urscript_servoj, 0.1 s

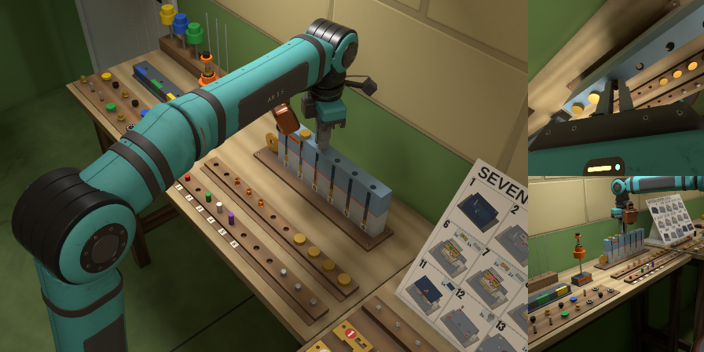R joints 4 4 91 0 85 -146, 696 -39 144, 0 0 -100, -62 -79 0, 10. Camera -64 -468 885, 57 44 -70, 60 -80 -1
servoj([0.0618, 0.0649, 1.5884, 0.0035, 1.4864, -2.5410])
rq_move(231)

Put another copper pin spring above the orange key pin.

servoj([0.0612, 0.0654, 1.5989, 0.0037, 1.4762, -2.5405])
rq_move(237)
